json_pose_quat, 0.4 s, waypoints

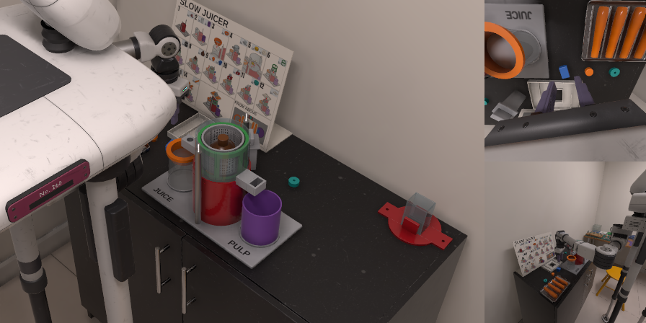R 617 242 134, 0 -1 -100, -24 97 -1, 36. Base. Camera -380 -844 1267, 58 48 -66, 67 -74 5
{"arm": {"position": [0.617, 0.242, 0.134], "rotation": [0.001, 0.122, -0.993, 0.003], "gripper": 0.036}, "base": [0.000, 0.000, 0.000]}

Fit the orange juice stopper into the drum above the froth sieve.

{"arm": {"position": [0.631, 0.315, 0.054], "rotation": [-0.002, 0.086, -0.996, 0.001]}}
